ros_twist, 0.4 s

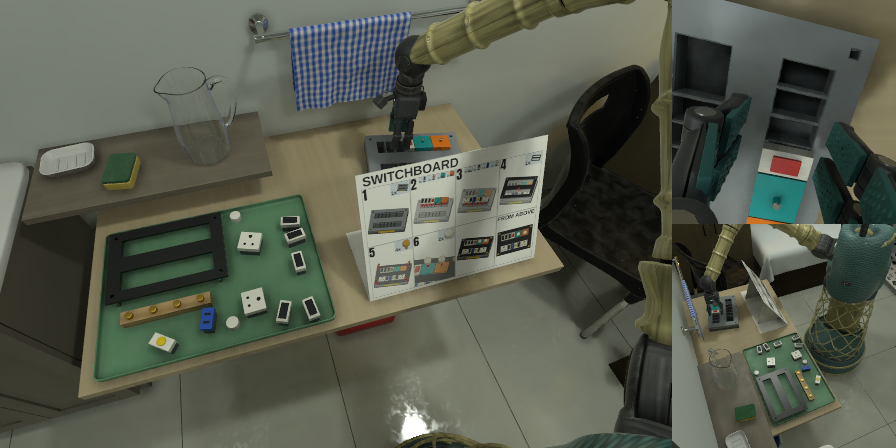R 655 -687 91, 0 0 -100, 55 -84 0, 60. Base. Camera 367 64 800, 31 -47 -82, -83 -55 0

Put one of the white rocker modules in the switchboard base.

twist: {linear: {x: 0.078, y: 0.206, z: -0.006}, angular: {x: 0.01, y: 0.01, z: -0.64}}
gripper: {position: 0.060}
cmd_vel: {linear: {x: 0.000, y: 0.000}, angular: {z: 0.000}}
